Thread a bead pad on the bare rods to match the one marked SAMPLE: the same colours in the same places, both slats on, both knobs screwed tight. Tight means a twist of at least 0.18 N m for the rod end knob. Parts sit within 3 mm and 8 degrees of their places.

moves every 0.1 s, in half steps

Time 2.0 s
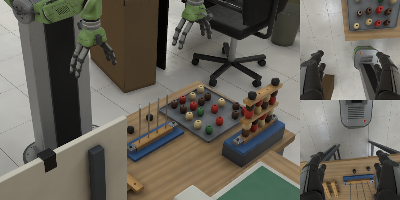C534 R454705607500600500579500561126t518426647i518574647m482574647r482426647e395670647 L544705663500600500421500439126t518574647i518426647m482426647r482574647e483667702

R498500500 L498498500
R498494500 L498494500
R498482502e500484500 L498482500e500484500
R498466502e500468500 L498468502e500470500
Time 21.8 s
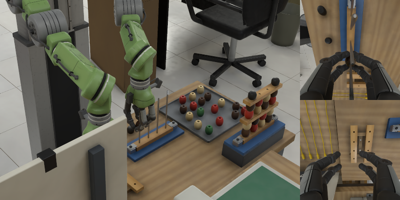C534 R471720500500600500573499568046t518469646i518531647m482531647r482469647e428648564 L496725552500600500568500427002t519509647i518492647m482492646r482509646e483662629

Lt500506500i500493500m500493500r500506500
Lt500509500i500490500m500490500r500509500
Lm500492500
hold
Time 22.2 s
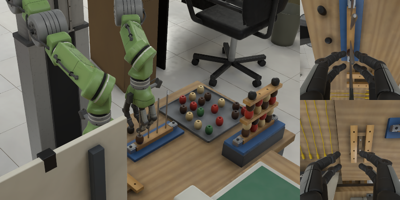C534 R471720500500600500573499568046t518469646i518531647m482531647r482469647e428648564 L496725552500600500568500427020t519518647i518482647m482482646r482518646e483662629

hold
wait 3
L499494504
L499482504
L500468502
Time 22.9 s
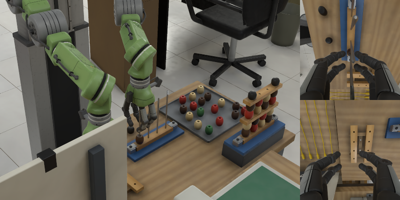C534 R471720500500600500573499568046t518469646i518531647m482531647r482469647e428648564 L496724552500600500568500427021t519519647i518481647m482481646r482519646e483662629

L500444502
L501418504
L509402507
L523404514
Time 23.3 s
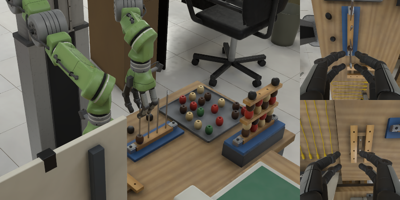C534 R471720500500600501573499568046t518469646i518531647m482531647r482469647e428648564 L497708552500600499568499427021t519519647i518481647m482481646r482519646e484657629

L554434529
L583470544
L598492552
L603500553
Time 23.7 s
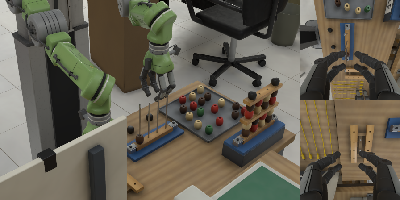C534 R471720500500600501573499568046t518469646i518531647m482531647r482469647e428648564 L512699560500600499568499427021t519519647i518481647m482481646r482519646e489655632

L598512552
L596522550
Re502498498 L590538549e531528513
L585550546
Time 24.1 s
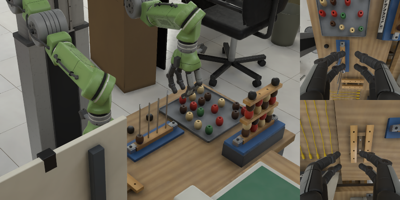C534 R471720500500600500573499568046t518469646i518531647m482531647r482469647e428648564 L533704570499600499568500427021t519519647i518481647m482481646r482519646e495658636

L583562544
L582562543
L581564543
L578564541
